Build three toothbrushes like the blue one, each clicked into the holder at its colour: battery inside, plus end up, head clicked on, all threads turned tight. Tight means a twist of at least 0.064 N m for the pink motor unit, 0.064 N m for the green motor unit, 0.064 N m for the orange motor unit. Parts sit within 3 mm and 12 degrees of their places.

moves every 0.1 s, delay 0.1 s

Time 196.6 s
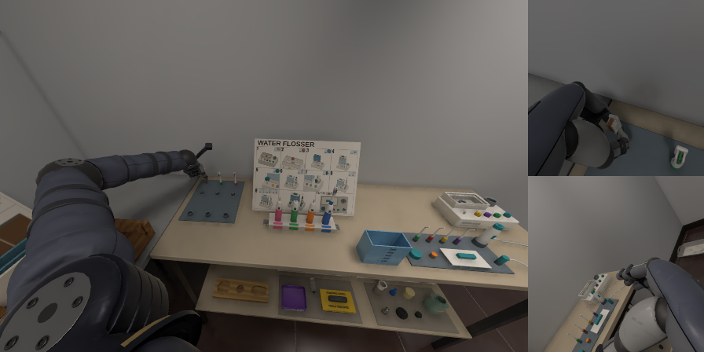C536 R640570217486521597599497515096t515488623i521606624m504606625r487607622l472604602e568613138 L431626422528593525565500424000t515464624i516444625m506456567r490460559l479460554e402558322 E536536

L532472483m500500497l500499498
L539473479
L541475477m500499498r500499499l500499499
L543478477499501500500
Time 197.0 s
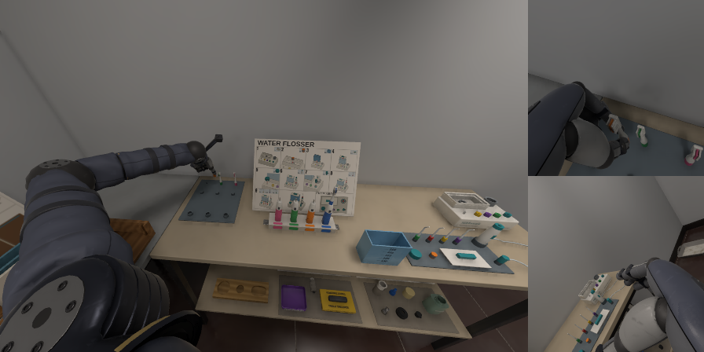C536 R640570217486521597599497515096t515488623i521606624m504606625r487607622l472604602e567613138 L445614414528593525565501424000t515464624i516444625m506456564r490459557l478459552e399557319 E536536

L544481477
L545483476500501500500r499498499
L545484476
L545485475e517488514
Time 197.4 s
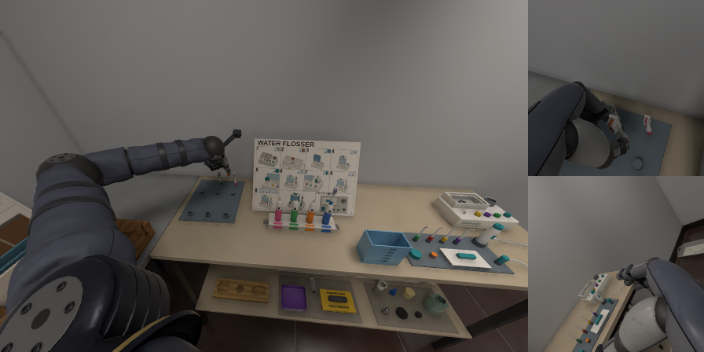C536 R640570217486521597599497515096t515488623i521606624m504606625r487607622l472604602e567613138 L465606404528593525564501423000t515464624i516444625m506455563r490457556l478458551e402555322 E536536

L545486475
L546487476499501500500
L546489475
L546490475e531486518
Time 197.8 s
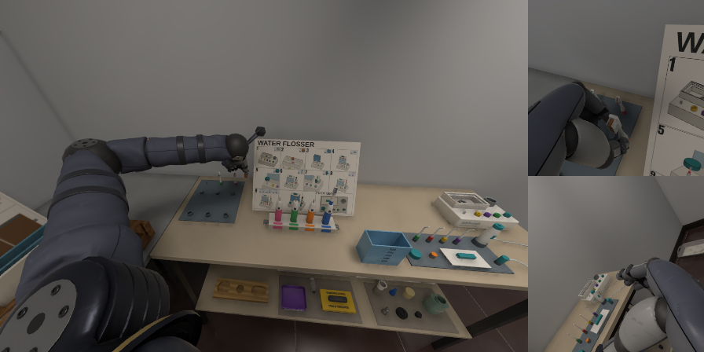C536 R640570217486521597599497515096t515488623i521606624m504606625r487607622l472604602e567613138 L488599391529593524564500423000t515464624i516444625m506455563r490457556l478458551e414549332 E536536

L546491475500501500500e533484517
L547491475
L546492475
L546494475
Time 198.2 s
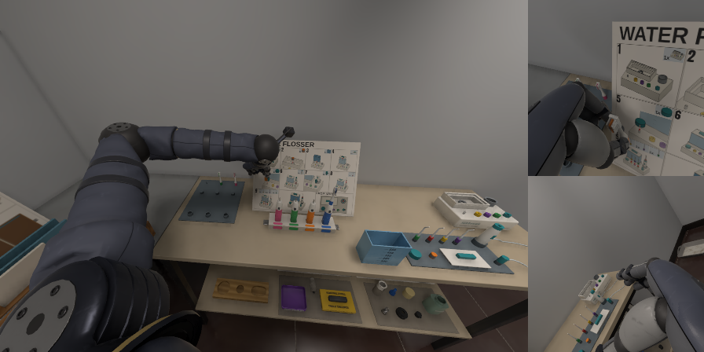C536 R640570217486521597599497515096t515488623i521606624m504606625r487607622l472604602e567613138 L506596382529593524563501422000t515464624i516444625m506455563r490457556l478458551e426544338 E536536

L547495475e545489511
L547497474500501500500e548489508
L546498475e547493506
L542501477e545496503
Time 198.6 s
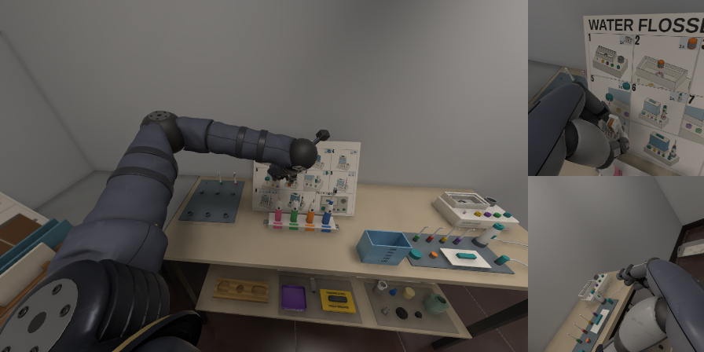C536 R640570217486521597599497515096t515488623i521606624m504606625r487607622l472604602e567613138 L529594369529593524562501422000t515464624i516444625m506455563r490457556l478458551e452539343 E536536

L537504479e540499501
L530505483e534500499
L523507487
L514510492500501499500
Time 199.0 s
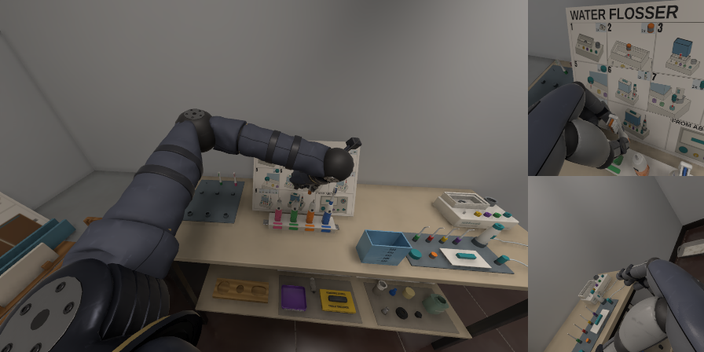C536 R640570217486521597599497515096t515488623i521606624m504606625r487607622l472604602e567613138 L542595362529593524562501422000t515464624i516444625m506455563r490457556l478458551e465539343 E536536

L507510497
L502506499
L500502500
hold
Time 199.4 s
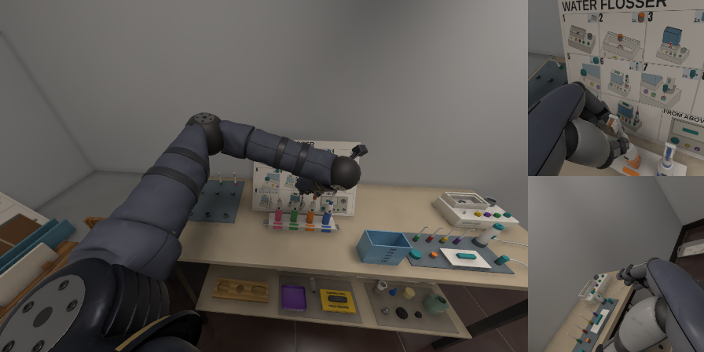C536 R640570217486521597599497515096t515488623i521606624m504606625r487607622l472604602e567613138 L545599360530592524562500421000t515464624i516444625m506455563r490457556l478458551e470541343 E536536

hold
L499500500501503500500
L499501499501506501500
L499502499
L499502500
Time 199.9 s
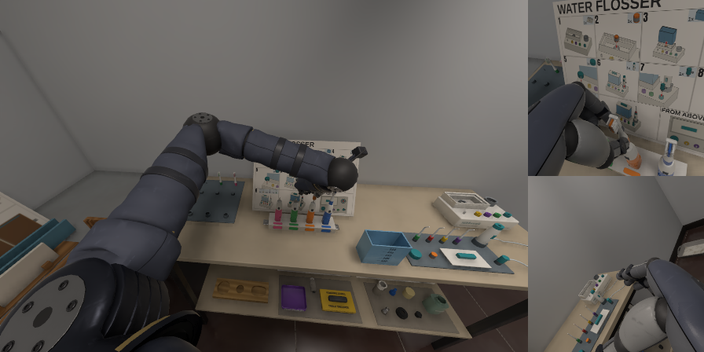C536 R640570217486521597599497515096t515488623i521606624m504606625r487607622l472604602e568613138 L545599360530593523558502418000t515464624i516444625m506455563r490457556l478458551e468541343 E536536

L500504500
L500505500
hold
L500501500
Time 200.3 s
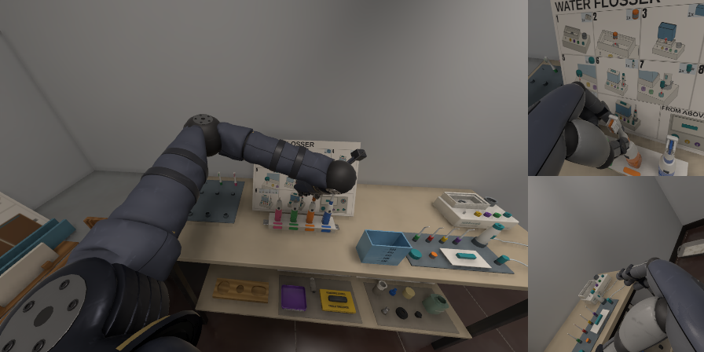C536 R640570217486521597599497515096t515488623i521606624m504606625r487607622l472604602e567613138 L545601360530593523558502418000t515464624i516444625m506455563r490457556l478458551e468542344 E536536

hold
hold
L500502500
L499503500
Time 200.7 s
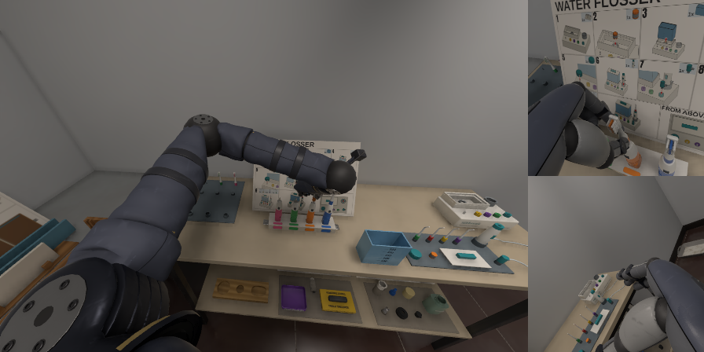C536 R640570217486521597599497515096t515488623i521606624m504606625r487607622l472604602e567613138 L545601360530593523558502418000t515464624i516444625m506455563r490457556l478458551e468542344 E536536

L499505500
L500507500
L500509500500501500500
L500510501
